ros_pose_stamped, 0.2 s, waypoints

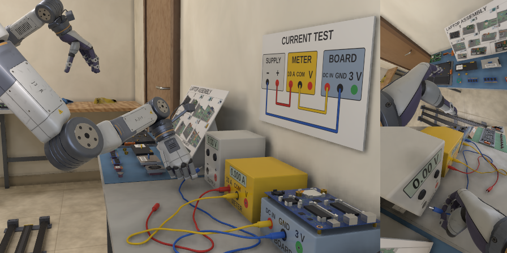R 609 -343 818, 46 2 -89, -41 -88 -24, 0, tips 17 37 106, 20 52 108, 7 45 63, -10 43 56, -22 42 51. L 544 136 1127, 0 0 -100, -100 0 0, 96, tips 15 12 123, 21 -106 124, 4 -106 125, -13 -107 122, -28 -104 102. Base. Camera -143 -1071 1138, 71 69 -16, 70 -71 1
right_pose: {position: {x: 0.6092, y: -0.3425, z: 0.8179}, orientation: {x: -0.943, y: 0.233, z: -0.226, w: 0.069}}
right_gripper: {position: 0.0000}
right_thumb: {thumb_x: 0.0165, thumb_y: 0.0374, thumb_z: 0.1058}
right_index: {index_x: 0.0202, index_y: 0.0524, index_z: 0.1076}
right_middle: {middle_x: 0.0066, middle_y: 0.0452, middle_z: 0.0625}
right_ring: {ring_x: -0.0105, ring_y: 0.0428, ring_z: 0.0559}
right_little: {little_x: -0.0219, little_y: 0.0417, little_z: 0.0511}
left_pose: {position: {x: 0.5441, y: 0.1359, z: 1.1274}, orientation: {x: 0.707, y: -0.707, z: 0.000, w: 0.000}}
left_gripper: {position: 0.0960}
left_thumb: {thumb_x: 0.0151, thumb_y: 0.0120, thumb_z: 0.1231}
left_index: {index_x: 0.0211, index_y: -0.1057, index_z: 0.1242}
left_middle: {middle_x: 0.0040, middle_y: -0.1062, middle_z: 0.1253}
left_ring: {ring_x: -0.0125, ring_y: -0.1069, ring_z: 0.1216}
left_little: {little_x: -0.0281, little_y: -0.1044, little_z: 0.1022}
base: {forward: 0.0000, left: 0.0000, turn_left: 0.000}

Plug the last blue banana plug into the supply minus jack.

right_pose: {position: {x: 0.6092, y: -0.3425, z: 0.8199}, orientation: {x: -0.944, y: 0.250, z: -0.201, w: 0.072}}
right_thumb: {thumb_x: 0.0187, thumb_y: 0.0476, thumb_z: 0.1000}
right_index: {index_x: 0.0210, index_y: 0.0416, index_z: 0.1005}
right_middle: {middle_x: 0.0066, middle_y: 0.0445, middle_z: 0.0634}
right_ring: {ring_x: -0.0107, ring_y: 0.0431, ring_z: 0.0556}
right_little: {little_x: -0.0215, little_y: 0.0417, little_z: 0.0513}
base: {forward: 0.0000, left: -0.0001, turn_left: 0.000}
